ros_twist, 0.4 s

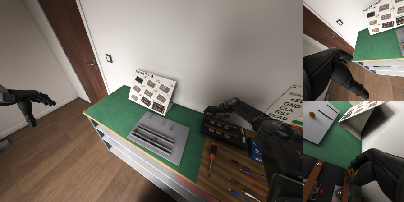R 578 -494 84, 0 0 -100, 82 57 0, 16, tips 12 24 105, 20 52 106, 6 52 106, -8 34 55, -18 33 50. L 425 331 404, 0 0 -100, -100 0 0, 81, tips 13 10 103, 18 -89 104, 3 -90 105, -11 -90 102, -24 -88 86. Base. Camera 137 -11 664, 75 -10 -65, -13 -99 0

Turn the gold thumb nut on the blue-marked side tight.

right_twist: {linear: {x: 0.001, y: 0.000, z: 0.000}, angular: {x: 0.01, y: 0.00, z: -0.21}}
right_gripper: {position: 0.000}
right_thumb: {thumb_x: 0.005, thumb_y: 0.039, thumb_z: -0.011}
right_index: {index_x: -0.002, index_y: -0.010, index_z: -0.004}
right_middle: {middle_x: -0.002, middle_y: -0.009, middle_z: -0.007}
right_ring: {ring_x: 0.000, ring_y: 0.000, ring_z: -0.004}
right_little: {little_x: 0.002, little_y: 0.000, little_z: -0.005}
left_twist: {linear: {x: 0.000, y: 0.000, z: 0.000}, angular: {x: 0.00, y: 0.00, z: 0.00}}
left_gripper: {position: 0.081}
left_thumb: {thumb_x: 0.000, thumb_y: 0.000, thumb_z: 0.000}
left_index: {index_x: 0.000, index_y: 0.000, index_z: 0.000}
left_middle: {middle_x: 0.000, middle_y: 0.000, middle_z: 0.000}
left_ring: {ring_x: 0.000, ring_y: 0.000, ring_z: 0.000}
left_little: {little_x: 0.000, little_y: 0.000, little_z: 0.000}
cmd_vel: {linear: {x: 0.000, y: 0.000}, angular: {z: 0.000}}
